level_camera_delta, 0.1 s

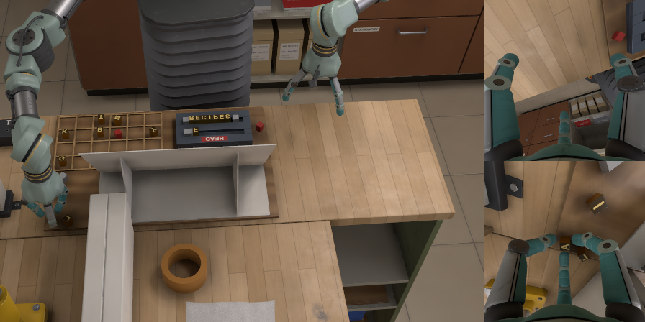R -426 1327 878, -3 100 -4, 99 2 -14, 29, tips 0 -23 147, 19 11 146, -19 11 146. L 224 1224 1195, 0 100 0, -98 0 -19, 142, tips 0 82 147, 71 -41 147, -71 -41 147. Base. Camera 2214, 2 78 62, 100 -2 0

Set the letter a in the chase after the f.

R500503501500500500501i500500500m500499500 L500500500500500500500 B500500500
